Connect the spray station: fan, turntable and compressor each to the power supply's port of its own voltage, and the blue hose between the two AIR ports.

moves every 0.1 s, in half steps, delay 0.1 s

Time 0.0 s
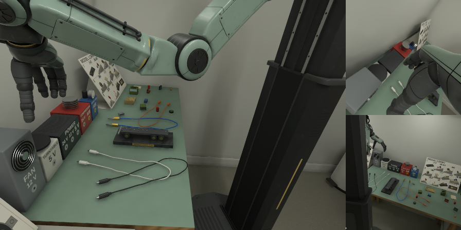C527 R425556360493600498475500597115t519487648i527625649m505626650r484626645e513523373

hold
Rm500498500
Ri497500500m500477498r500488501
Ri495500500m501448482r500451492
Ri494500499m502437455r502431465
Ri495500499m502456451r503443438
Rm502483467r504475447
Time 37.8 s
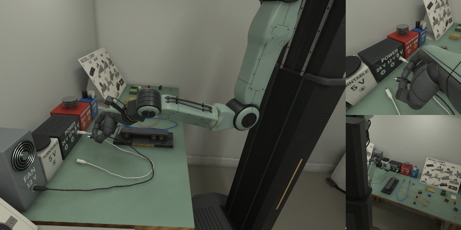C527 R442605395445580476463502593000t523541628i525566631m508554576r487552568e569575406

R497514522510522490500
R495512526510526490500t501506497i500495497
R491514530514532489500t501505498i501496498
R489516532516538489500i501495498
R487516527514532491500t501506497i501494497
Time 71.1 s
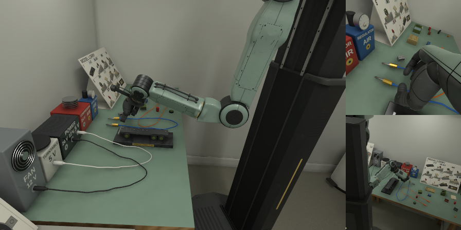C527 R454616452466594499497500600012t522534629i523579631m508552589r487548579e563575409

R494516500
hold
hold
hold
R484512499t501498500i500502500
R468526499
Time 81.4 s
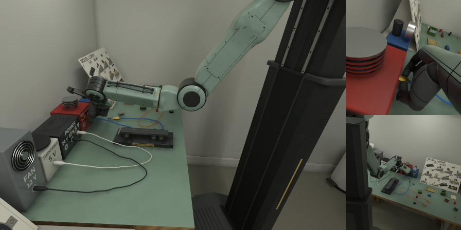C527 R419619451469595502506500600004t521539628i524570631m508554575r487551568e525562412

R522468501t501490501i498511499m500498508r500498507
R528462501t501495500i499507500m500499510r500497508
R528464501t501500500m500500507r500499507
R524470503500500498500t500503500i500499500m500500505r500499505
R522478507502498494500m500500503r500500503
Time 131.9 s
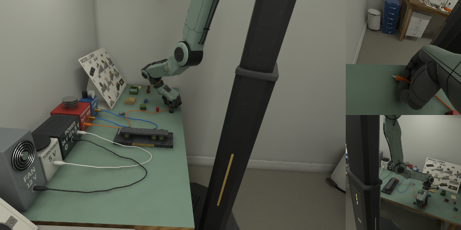C527 R513627524514595527589500454000t522541628i525567630m508553586r487549576e522536457

R506456496t501506498i501494498m500500496r500500497
R510454496t501505499i500495499m500500496r500500497
R512456495502498496500t501506498i501495498m500500496r500501497
R512460495504496492500t501507497i501494497m500500496r500501497
R512462495509488484500t501508496i501493496m500500497r500501497
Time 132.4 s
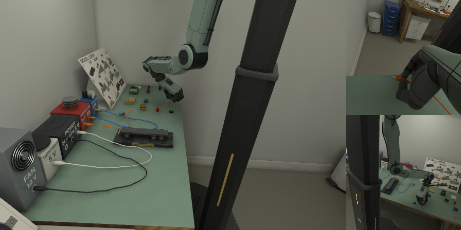C527 R516615523516595528590498455000t522541628i525567630m508553579r487550571e526537451

R516460497515480471500t501509496i501492496m500501497r500501497
R514462497519478467500
R508466500517480471500t502510496i502491496m500501498r500501498
R502472502515482475500r500501499
R498476506515484479500
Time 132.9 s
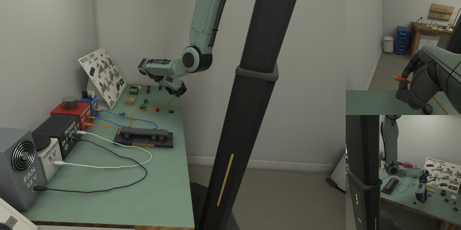C527 R519605523532583546594480471000t522542628i525566631m508554576r486551567e529538445

R494466506519482479500
R488448508525476473500t501507497i500494497
R482428511533472473500t501506498
R476414511539472476500t502507497
R476418509535478482500t502508496i502493496
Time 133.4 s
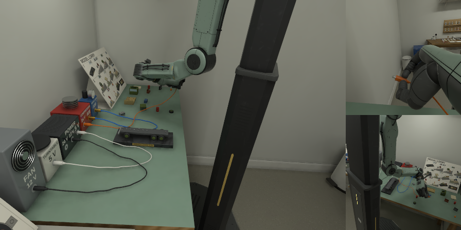C527 R516590526535563569593466484000t522541629i525566631m508554576r486551567e532538442

R480432507528484489500t502509496i502492496
R486450505522490493500t501510495
R490464502516494495500i501491495
R486464501514492497500t501508496i500493496
R478452499518488499500t501505498i500495498
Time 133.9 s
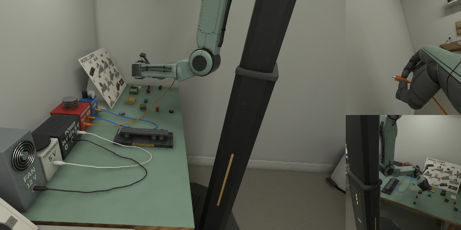C527 R511573528530543585592462487000t522541628i525566631m508554576r486551567e537538439

R462438492522482499500i500497498
R439432485522476499500i501496498
R421438477520470499500t502506497i501495497
R411450470514464499500t502507497i501493497
R404462462508460500500t501508496
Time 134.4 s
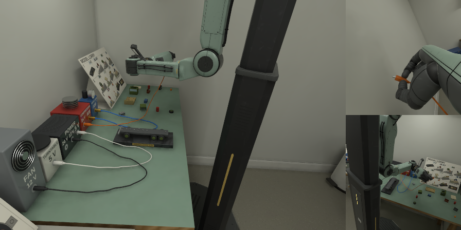C527 R492556523507528596593463504000t523541628i525567631m508554576r486551567e540538438

R402472454504460500500t501509496i501492496
R404480446502460500500t502510495i502491495
R405486440498460502500
R411492434496460502500
R417498425494460500500
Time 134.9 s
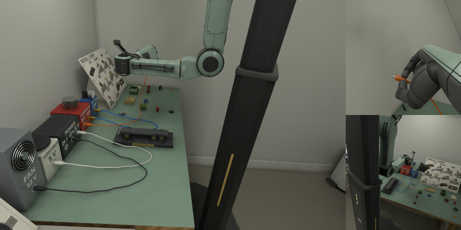C527 R467550510476527593587464533000t523541628i525566631m508554576r486551567e541538439

R425506419490460500500
R430514413488460501500
R449514430488468499500
R477506467
hold
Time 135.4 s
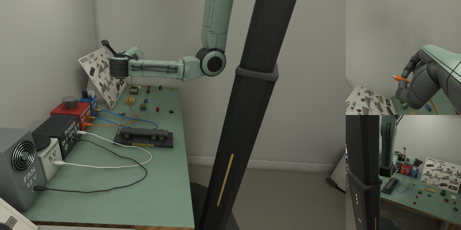C527 R449552489449534579572467561000t523541628i525566631m508554576r486551567e542538442

Rt501508496i501493496
R500502500t500505498i500496498
Ri500497499
R489508476496492500500
R469520439488478499500
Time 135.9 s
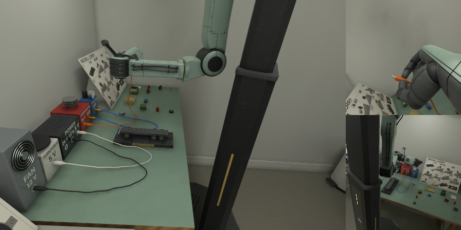C527 R449553488448535578571468562000t523541628i525567631m508554576r486551567e542538442

R462528410482468497500t501505498i501495498
R466532399480466495500t501506498i501494497
R472534397480468493500t501507497i501493496
R478534395480468493500t502508496
R486534395478466493500t502509496i502492496
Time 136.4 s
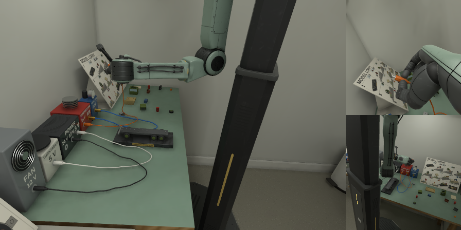C527 R439561462431548554550477584000t523542628i525567631m508554576r486551567e542538444

R494534394480466491500t502510495i502491495
R502532394482466489500
R507532392482466489500i501490495
R514534393481468487500
R518538395483470487500
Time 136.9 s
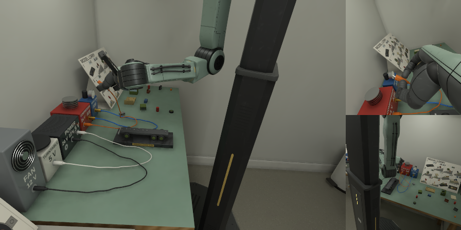C527 R439571431424561522521490597000t524542628i525566631m508554576r486551567e541538446

R516540401486472489500
R512544411488476491500
R507542430490484494500
R500538454494492496500
R493534472
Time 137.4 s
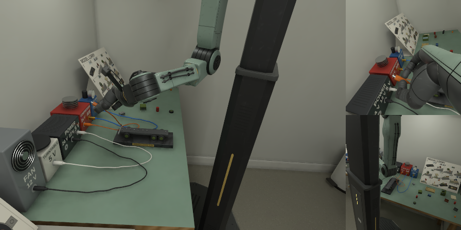C527 R442582407426567501501499600000t524542628i525566631m508554576r486551567e538538445

R489530480
R485536481500502492500
R477552477499504482500t501509496i502492496
R473558475497504472500t501508497i502493497
R475550479497504466500t501509496i502492496
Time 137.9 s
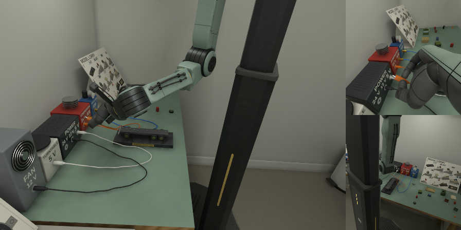C527 R438595401433574502502500600000t524542629i525566631m508554576r486551567e532538436

R481536483497504468500t501510495i501491495
R488522489497502474500i501490494
R488522489495500472500
R483532483493500466500t501509496i501492496
R481536483493500468500t501508496i501493496
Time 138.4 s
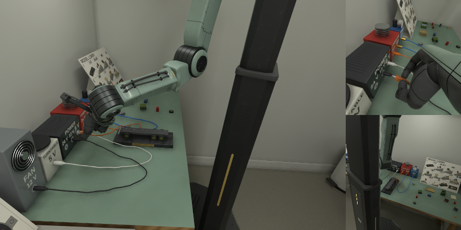C527 R434605396456590500505502600000t523542629i525566631m508554576r486551567e521536426

R486536489495500478500t501509496i501492496
R494534494496500490500t501510495i502491495
R500532498i502490495
R502530502
R500528502
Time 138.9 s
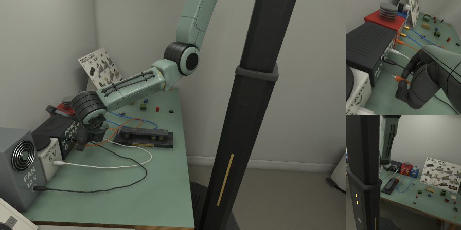C527 R432615394469595497505505600000t523542629i525566631m508554576r486551567e513534420

R496522500t501509496i501492496
R498510500t501506497i501495497
R500502500t501505498
hold
hold
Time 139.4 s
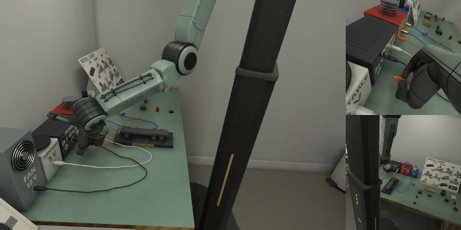C527 R432619394469595497505505600000t523542629i525567631m508554576r486551567e511533419

hold
hold
R492500500500500498500
R484498503500498496500
R478496503500498496500
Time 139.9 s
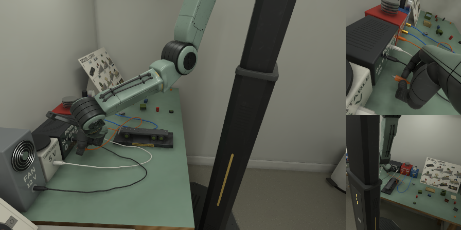C527 R430619394470595496505505600000t523541629i525567631m508554576r486551567e510533418

R478498501500498496500
R478498499500498496500
R480498501
R482498499500500498500
R484500501
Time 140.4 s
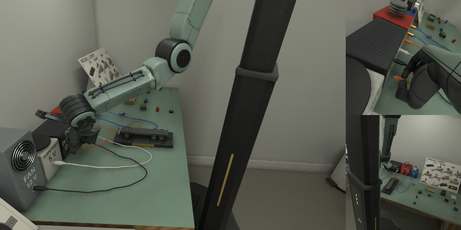C527 R425618394473596496504505600000t523541629i525567631m508554576r486551567e505531416

R486500501
R488498501
R490498500
R492498498t501506497
R492500498t501507497i501493497
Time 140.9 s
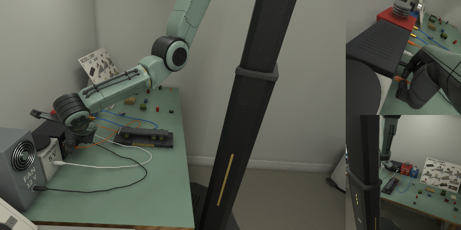C527 R422618394474596496504505600000t523542629i525567631m508554576r486551567e502530415

Rt502508496i501492496
Rt502509496
Rt503510496i502490495
Rt503513494i503488493m500500501
R492498496t504519490i504482489r500500501
R488498495t504521488i504480486
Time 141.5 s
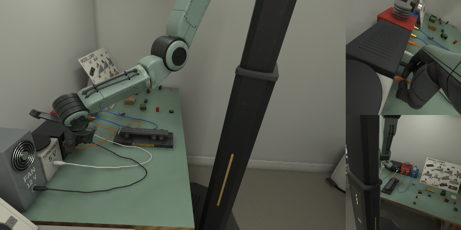C527 R422618394474596496504505600000t523542629i527567632m508554576r486551567e502530414

R484498495t504521488i503479486
R482500497m500500499r500500499
R480498497
R480498499
R478498497
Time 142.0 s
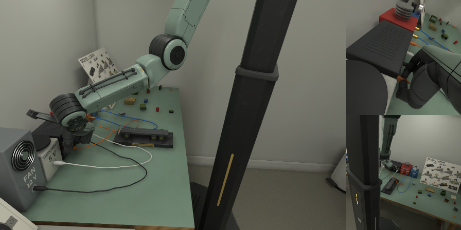C527 R420618394474596496504505600000t522543629i524567632m508554576r486551567e500529413

R476498495t504521488
hold
R478498495
hold
hold
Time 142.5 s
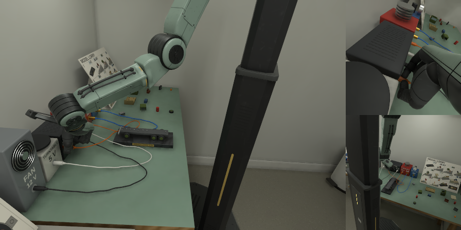C527 R420618394474596496504505600000t520543628i524567632m508554575r486551567e499528413

R484498495
R488498495
R492498496
R496498496
R498498496
R502498496
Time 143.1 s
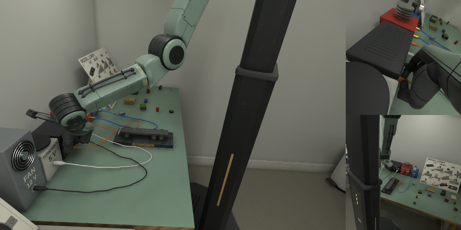C527 R420618394473596496504505600000t520543628i524567632m508554575r486551567e500529414

hold
hold
R498498498t503516492i504483490
R496498498t501506498i501494497
Rt500499500i500501500
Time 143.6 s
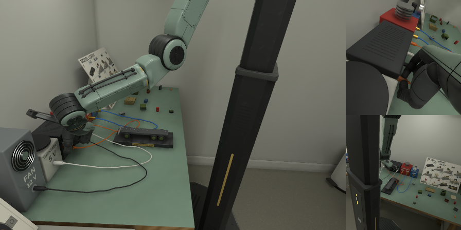C527 R420618394473596496504505600000t521543629i524567632m508554575r486551567e501529414

hold
Rt500498500
R500500498i500500499
R510486500t501497500i500502500
R522472499t501494500i499508499m500499504r500499504
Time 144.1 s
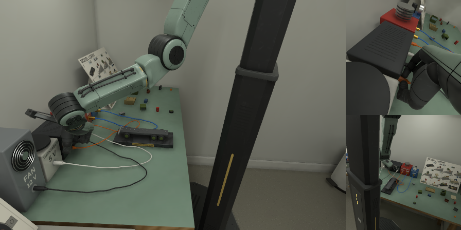C527 R420617393473596496504505600002t521541629i524570632m508554575r486551567e502529414

R534460501t501491501i499510498m500498508r500497507
R540456502t500495500i499507499m500498509r500497508
R536458502t501499500i500502500m500500507r500499507
R528466501m500500506r500500505
R516482499i500499500
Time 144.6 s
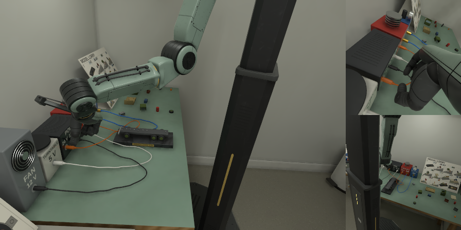C527 R429606394473596496504506600012t522534629i523579631m508552587r487548578e512534420

R506496500m500500502r500500502
hold
hold
R512492499504500508500t500496500i500503500
R526486499507502518500t500493500i499507500
R534484499507502524500t500490500i499510500
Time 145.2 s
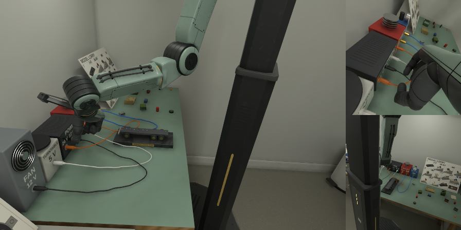C527 R431604393471596497504504600013t522534629i523579631m508552589r487548580e513534421

R536480496507500526500t498490503i498510503m500500501
R536478498507500528500t497490509i498510508
R534476501505502528500t496490514i498509513
R532474501503500528500t499491514i499510515
R532472501503500528500t501491510i500507509
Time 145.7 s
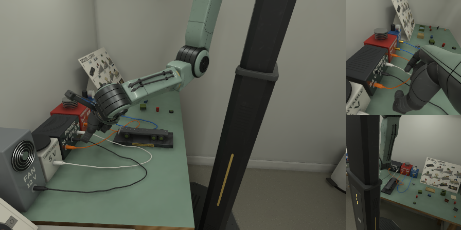C527 R440597393446584503505499600040t519515641i520598643m508552590r487548580e526537428

R528474503501500524500t503494505i500505504
R522478501501500522500
R518480501501500518500
R516482501499498516500t500499500
R514486501499498512500t498499500
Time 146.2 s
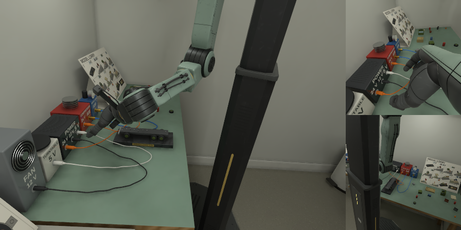C527 R446590394430571504505499600051t522508649i520605650m508552590r487548580e531538434

R510490502498500510500
R506494502
hold
hold
hold
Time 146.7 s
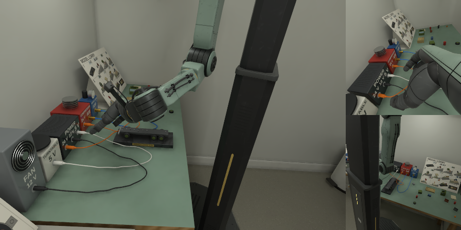C527 R448588394426567503504500600052t520507649i520605650m508552590r487548580e532538436

hold
hold
hold
hold
hold
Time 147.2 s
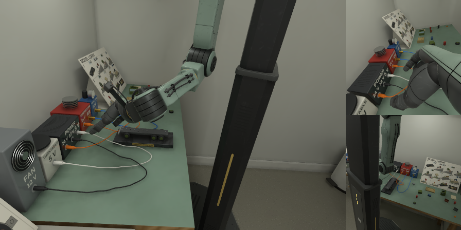C527 R448588394426567503504500600052t520507649i520605650m508552590r487548580e532538436

hold
hold
hold
hold
hold
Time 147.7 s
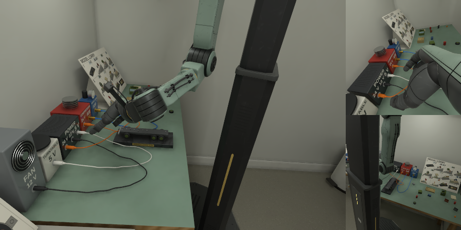C527 R448588394426567503504500600052t520507649i520605650m508552590r487548580e532538436

done
